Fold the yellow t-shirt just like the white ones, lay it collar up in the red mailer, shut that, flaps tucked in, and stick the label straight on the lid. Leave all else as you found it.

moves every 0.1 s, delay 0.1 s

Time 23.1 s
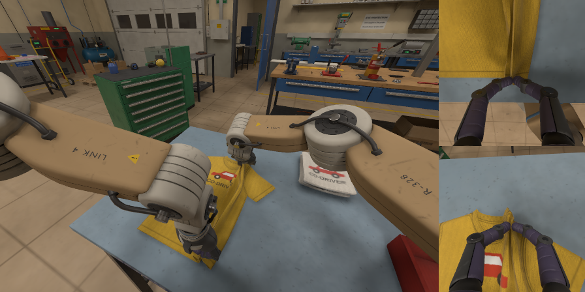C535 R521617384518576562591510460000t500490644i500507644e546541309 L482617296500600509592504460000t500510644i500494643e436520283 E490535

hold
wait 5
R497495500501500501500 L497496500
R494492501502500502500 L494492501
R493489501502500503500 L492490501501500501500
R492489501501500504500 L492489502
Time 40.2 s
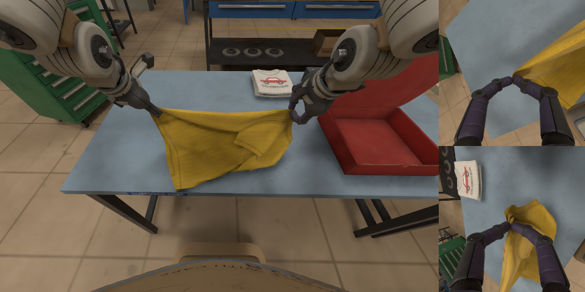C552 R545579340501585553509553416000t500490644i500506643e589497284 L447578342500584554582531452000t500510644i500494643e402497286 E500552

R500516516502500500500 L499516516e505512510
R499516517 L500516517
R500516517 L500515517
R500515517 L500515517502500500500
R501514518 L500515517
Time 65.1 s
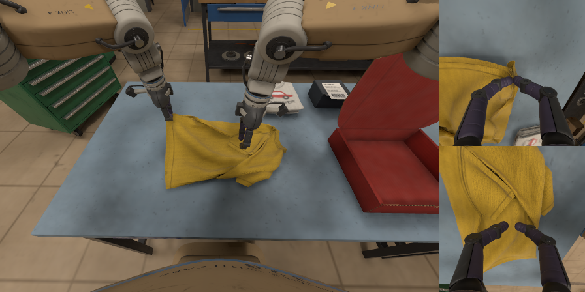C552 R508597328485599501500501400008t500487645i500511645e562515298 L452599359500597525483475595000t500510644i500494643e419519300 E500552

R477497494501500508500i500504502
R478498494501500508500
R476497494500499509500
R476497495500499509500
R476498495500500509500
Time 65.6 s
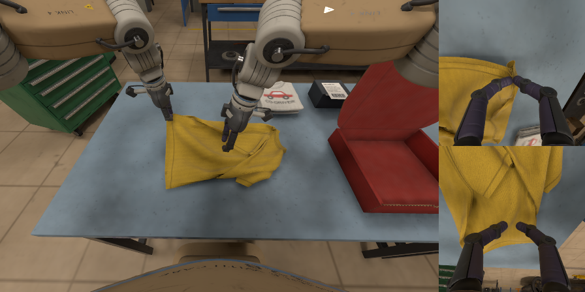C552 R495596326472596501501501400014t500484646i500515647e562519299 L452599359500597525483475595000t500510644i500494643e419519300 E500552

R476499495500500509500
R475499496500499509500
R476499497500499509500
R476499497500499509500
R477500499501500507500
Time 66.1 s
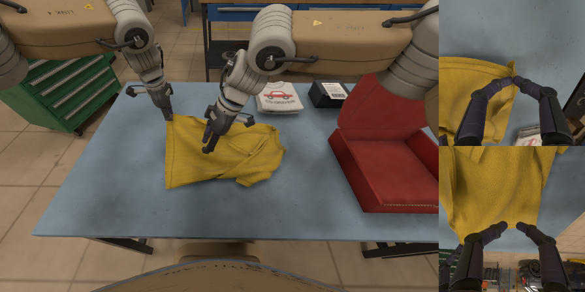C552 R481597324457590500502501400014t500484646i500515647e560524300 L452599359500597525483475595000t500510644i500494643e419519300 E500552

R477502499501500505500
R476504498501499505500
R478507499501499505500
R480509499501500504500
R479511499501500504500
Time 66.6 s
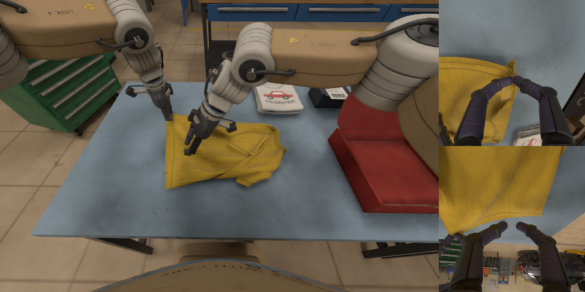C552 R467600324448585500503503400014t500484646i500515647e553530301 L452599359500597525483475595000t500510644i500494643e419519300 E500552

R481512499501500503500
R482513499501499503500
R484513499501499504500
R485513499
R486512500501500503500
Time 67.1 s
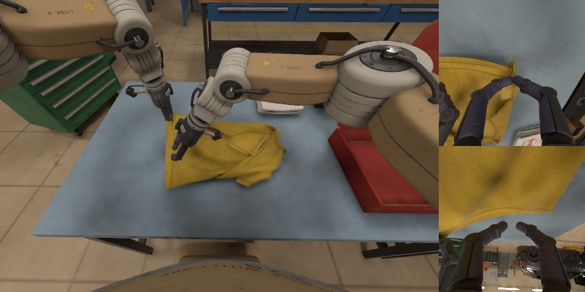C552 R457608325443582500505503400014t500484646i500515647e545537299 L452599359500597525483475595000t500510644i500494643e419519300 E500552

R487511500501500503500
R488510500500500503500
R491508500500500502500
R495505499
R499501499501500501500
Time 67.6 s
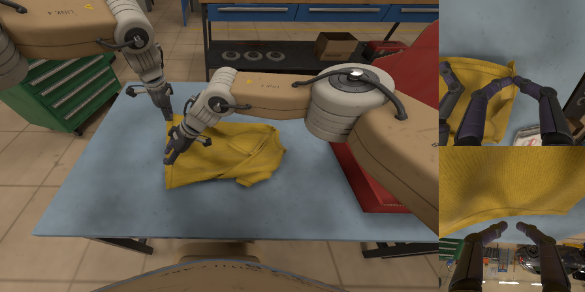C552 R451613325440580500505504400014t500484646i500515647e540542298 L452599359500597525483475595000t500510644i500494643e419519300 E500552

hold
hold
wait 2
R502498499
R502498500
hold
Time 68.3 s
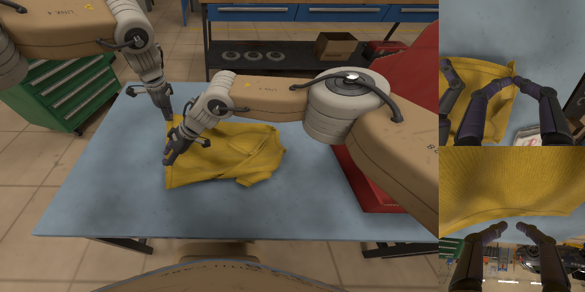C552 R451613326440580501505504400014t500484646i500515647e540542298 L452599359501597525483475595000t500510644i500494643e419519300 E500552

hold
hold
R501501498
R501503498
R501505498
R500506498
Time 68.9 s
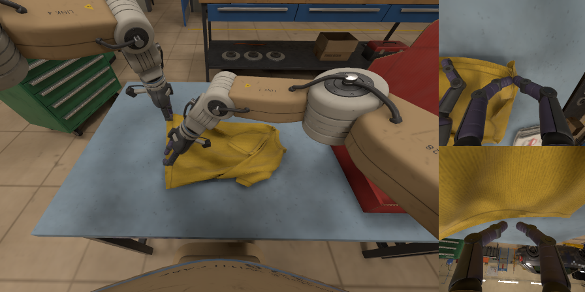C552 R451615325440580501505504400014t500484646i500515647e540543298 L452599359501597525483475595000t500510644i500494643e419519300 E500552

R500506498
R500505498
R501505498
R501504498
hold
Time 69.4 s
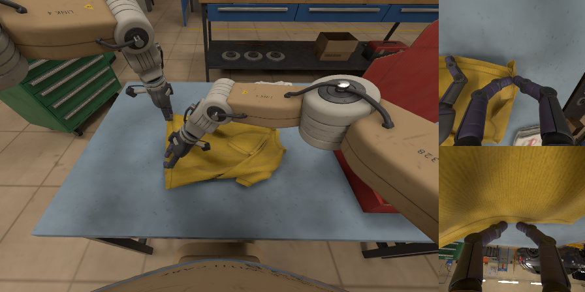C552 R450618325440580500505504400014t500484646i500514646e539545297 L452599359501597525483475595000t500510644i500494643e419519300 E500552

hold
R502502499
L501498499t500483492i500522488
Lt500488495i500515493
Ri500502501 Lt500491497i500511496
Lt500494497i500508497
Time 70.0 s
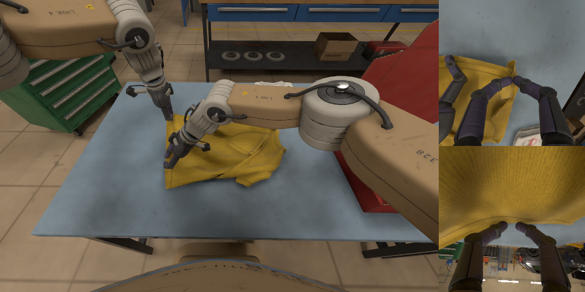C552 R450618325439579500505504400013t500484646i500514646e539545297 L452599360500597525483475595000t500510645i500493644e420519300 E500552

Ri500502502 L500499499501500500500t500495498i500506498
L500498500t500496499i500504499
L501498501501500500500t500497499i500503499
Ri500503502 L502498502502500500500i500503499
L501498502502500500500i500503500
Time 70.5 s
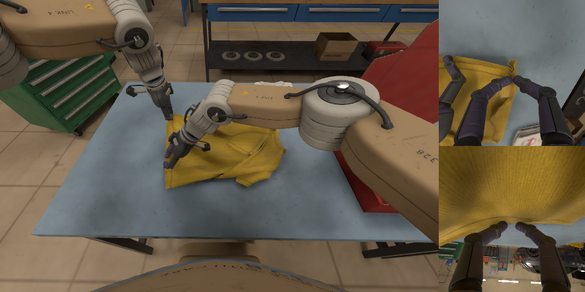C552 R450618325439579500505504400013t500484646i500514646e539545297 L452599361501596527483473595001t500510645i500493645e419519300 E500552

L501497502502500500500i500502500
L501497503503500500500t500498499
L501497503503500500500
Ri500504502 L501498503503500500500
L501498503
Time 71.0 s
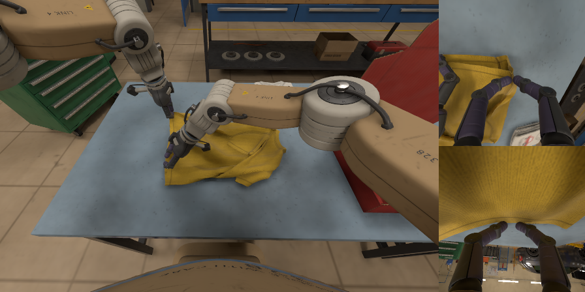C552 R450618325439579500505504400013t500484646i500514646e539545297 L452598363501595531483470594001t500510645i500492645e419519300 E500552

L501498502502500500500
L501497501502500500500
L501497501
Ri500504502 L501498500501500500500
hold
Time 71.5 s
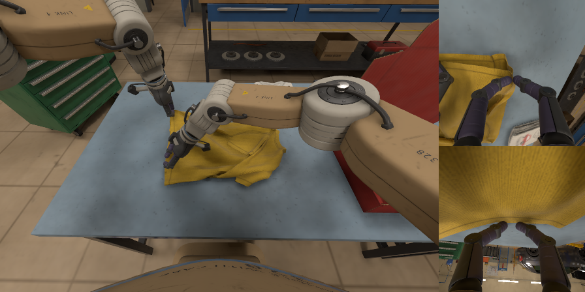C552 R450618325439579500505504400014t500484646i500514646e539545297 L453598365501594534483467593001t500510645i500492645e419519300 E500552

hold
Ri500505502
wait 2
Lt500497499i500503499
Lt500493497i500508496
L501500502501500501500t500490496i500512494
L502501504502501501500
Ri500505502 L502501506503501501500i500512494
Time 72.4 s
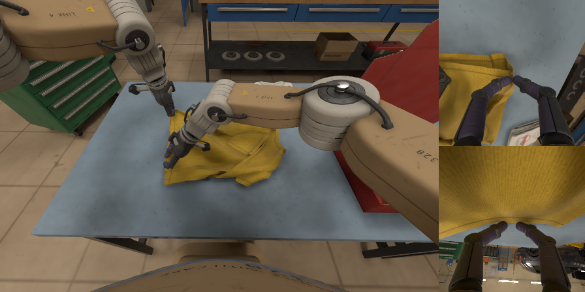C552 R450618325439579500505504400014t500484646i500515647e539545297 L453598366500594535483465592000t500509645i500493645e420520300 E500552

L502501507504501500500
L503502508504501500500
L503502509505501501500
L503503509505501501500
L504503509505501500500
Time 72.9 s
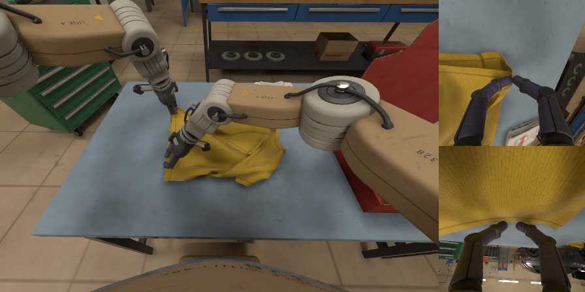C552 R450618325439579500505504400014t500484646i500515647e539545297 L454600371500591542486458590000t500509645i500492645e421522301 E500552

L504503510505501500500i500513494
L503503511505501501500
L503503511505501501500
Ri500506502 L504502510505501500500
L504502509505501500500
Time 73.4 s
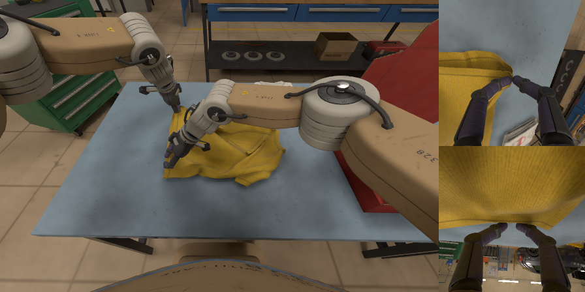C552 R450618325439579500505504400014t500484646i500515646e539545297 L456602378500586551488450586000t500509645i500492645e424525302 E500552

L503503509505501501500
L502502508505501501500
L503502507504501500500
L502501506503501500500
L502501505503501500500
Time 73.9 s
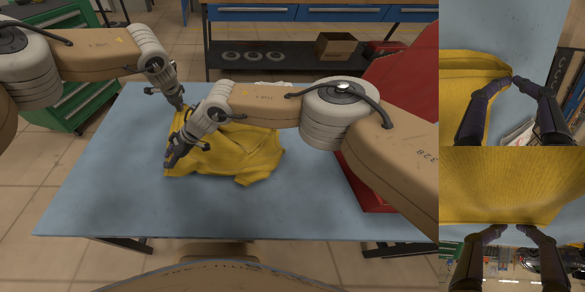C552 R450618325439579500505504400014t500484646i500515646e539545297 L457604383501583556489445583000t500509645i500492645e426528302 E500552

L502500502
L501499500501500500500
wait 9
Ri500505503
hold
hold
R501503498 L500499501
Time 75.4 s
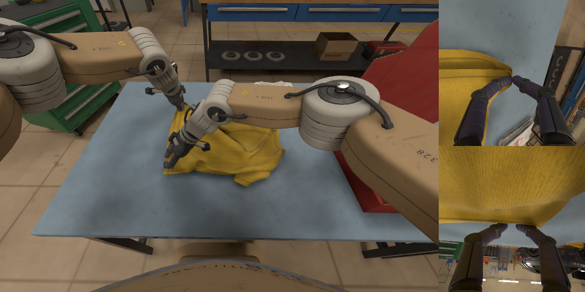C552 R450618325439579500505504400014t500484646i500515647e539545297 L458604384501582557490443582000t500509645i500492645e426529302 E500552

Ri500506502 L500500504
L500501505
L499501504
L498499499499500501500
L497497494
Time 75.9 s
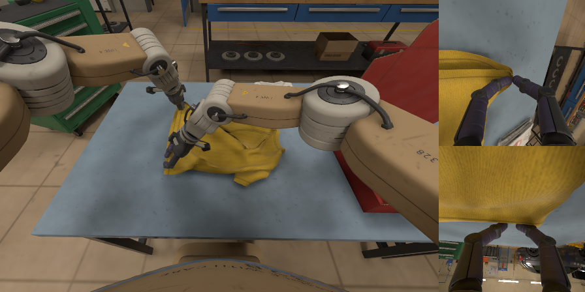C552 R450618325439579500505504400014t500484646i500515647e539545297 L457605386501582557490443582000t500509645i500492645e428531302 E500552

L496495491498501500500
L495496489497501500500
L494496489497500501500
L495496489497501501500
L495497489496501500500
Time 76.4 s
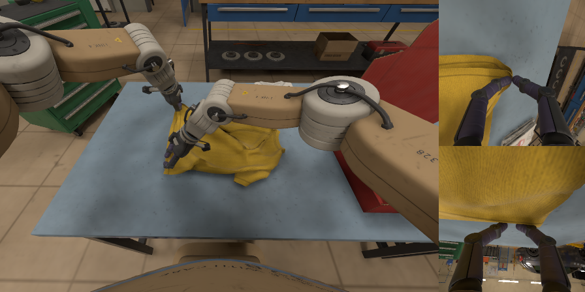C552 R450618325439579500505504400014t500484646i500515647e539545297 L455604382500585553491447584000t500509645i500492645e424527302 E500552

L495497488496501500500
L495497488496501501500
Ri500507502 L494498488495501501500
L495499487494501501500
L495499487494501500500
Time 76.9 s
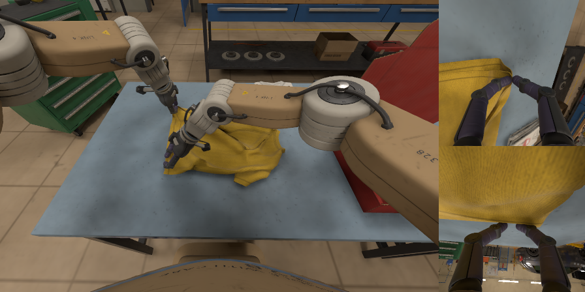C552 R450618325439579500505504400014t500484646i500515646e539545297 L452604376501589546494454588000t500508645i500492645e420525301 E500552

L495500488494501500500
Ri500506503 L495501487494501501500
L496502487494501501500
L496503488494501500500
L496504489494501500500
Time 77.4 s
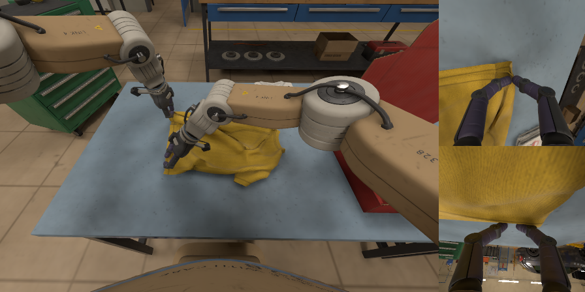C552 R450618325439579500505504400014t500484646i500515646e539545297 L449605370501593536496464593000t500508645i500492645e419524301 E500552

L496505488493501501500
L496506488494501501500
L497506489494501500500
L497506490494501500500
L497507490495501501500
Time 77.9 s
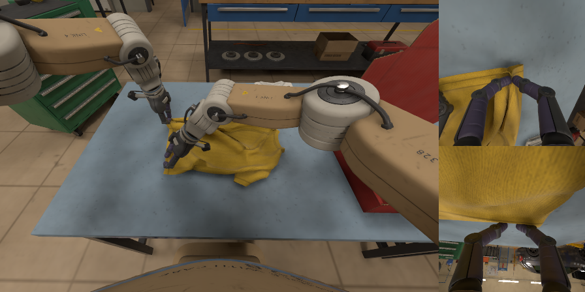C552 R450618325439579500505504400014t500484646i500515646e539545297 L447609364501597525498476597000t500508645i500492645e420526301 E500552

Ri500507503 L497507491495501501500
L498507492496501500500
L499507492496501500500
L499506493496501501500
L499505493496500501500
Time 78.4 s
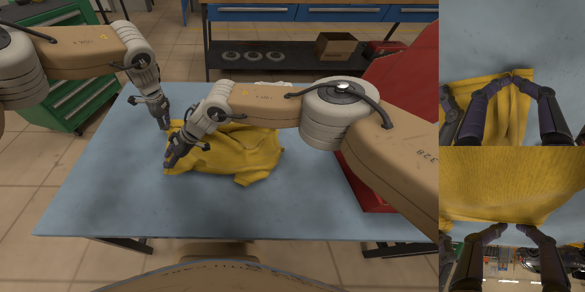C552 R450618325439579500505504400014t500484646i500515647e539545297 L446613360501599517500483599000t500508645i500492645e421528302 E500552

L499505494497500500500
hold
hold
L500498498
hold
L500499498
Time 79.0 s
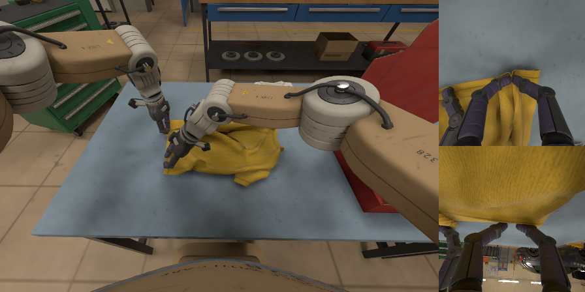C552 R450618325439579500505504400014t500484646i500515647e539545297 L445615359500599514500486599000t500508645i500492645e422529302 E500552

Rt500493500i500514502 Li500513494
Ri500516502 Lt500497498i500506497
Ri500517502 Lt500506500i500496500
Ri500516502 Lt500511501i500489501
Ri500516503 Lt500511502i500487502
Lt500507501i500491502
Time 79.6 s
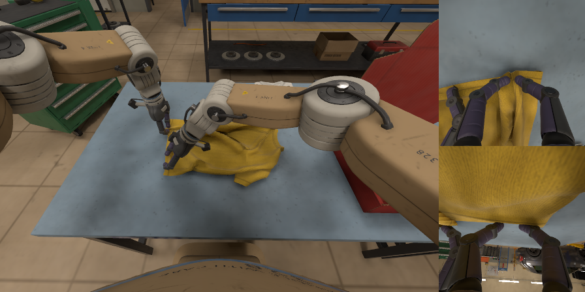C552 R450618326439579501505504400028t500477646i500522646e539545297 L445615359500599514500486599016t500518646i500485646e422529302 E500552

hold
Ri500513503
R501501497
R502494496 Lt500499500
R502487496
R501482498t500503499i500493498
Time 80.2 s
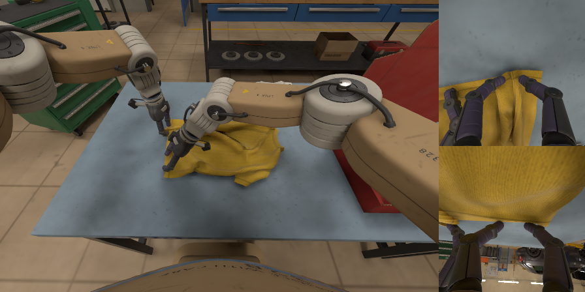C552 R451615325440580501505504400039t500477646i500533649e540544298 L445615359500599514500486599022t500519646i500481647e422529302 E500552

R502481498t500507498i500482495 L500497498
R503482498500501499500t500499500i500491498 L499493498
R504484497499502498500t500501500i500497499 L499489497
R507486496497504497500t500496501i500501501e500487500 L499487497
R511488495496505496500e503488500 L498486497
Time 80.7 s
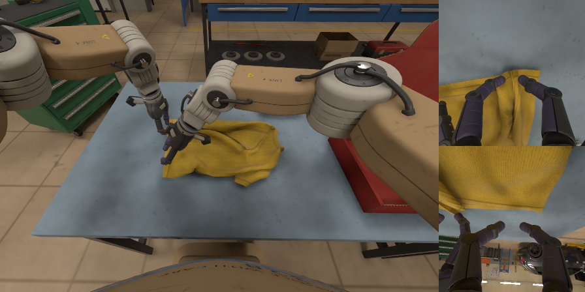C552 R452607324442581501501503400026t500480645i500522646e542537298 L445612358500599514500486599021t500519646i500481647e421527302 E500552

R515488494496506496500e508488501 L498485496
R520488493496507495500e511488503 L498486495t500503500i500497500
R524488493496507495500e515490502 L499487495
R528489492496507495500 L499489494t500503500
R532489491495508494500 L500490492
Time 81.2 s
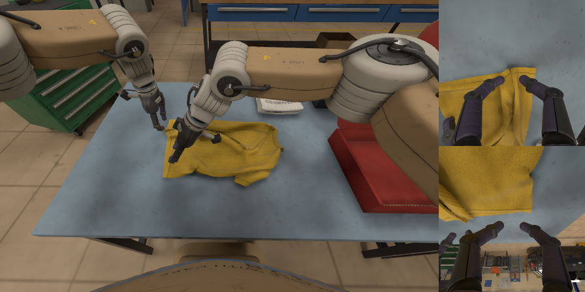C552 R465601321450587503487495401027t500478646i500522646e550532300 L443605357500599514500486599027t500522646i500478647e418522301 E500552

R534491491495508494500 L501491490499500500500
R535492490495508494500 L501491487498500500500
R534493490495507494500 L501492485
R532495491495507494500 L501492482498500500500
R530497491495508494500 L501493479e493490496
